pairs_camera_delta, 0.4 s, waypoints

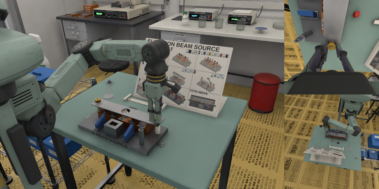R 56 77 875, 5 87 49, 46 -45 76, 24. Base. Camera 595, -5 -87 -49

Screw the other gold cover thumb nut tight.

position x=-1 y=+0 z=-1 rotation rx=+2.4 ry=+43.8 rz=+24.8 grip=-4 | base forward=+0 left=+0 turn_left=+0.0
